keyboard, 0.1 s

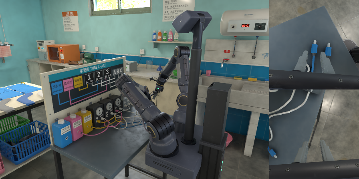R 167 576 1566, -35 93 6, 17 0 99, 30. L 145 640 1376, 39 90 20, 45 0 -89, 30. Base. Camera 691, 0 31 95, 100 1 0

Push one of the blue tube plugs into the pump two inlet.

L> d4 f11 w2
